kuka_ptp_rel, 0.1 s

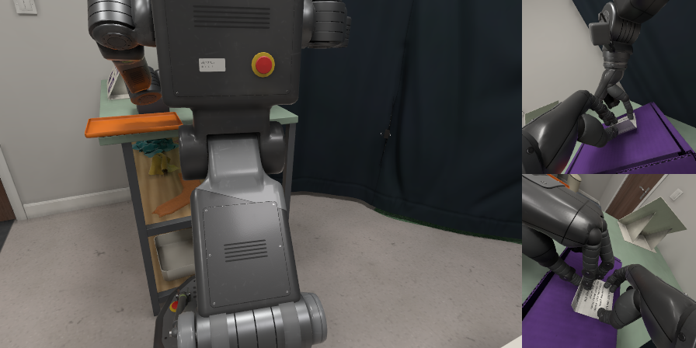R joints 88 34 -88 68 110 -58 -42, 598 -136 913, 1 0 -100, 37 93 1, 39, tips 15 20 124, 24 74 126, 7 73 125, -10 40 66, -22 39 60. L joints 58 4 -75 99 -17 -81 80, 536 -121 944, 61 -18 -77, -78 2 -62, 5, tips 16 -34 125, 23 -51 126, 7 -56 124, -10 -43 57, -22 -41 52. Torso joints 268. Base. Camera -722 87 1148, 87 -20 -44, -22 -98 2

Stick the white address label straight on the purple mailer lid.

R: GRIP(41.0)
L: PTP_REL {A1 -0.60, A2 0.28, A3 -0.20, A4 1.80, A5 -0.51, A6 -1.36, A7 -0.30}
L: GRIP(35.4)
L: SET_thumb({thumb_x -0.9, thumb_y 3.2, thumb_z 0.3})
L: SET_index({index_x 0.0, index_y 0.8, index_z 2.7})
L: SET_ring({ring_x 0.1, ring_y 1.5, ring_z 3.5})
L: SET_little({little_x 0.2, little_y 0.5, little_z 2.3})
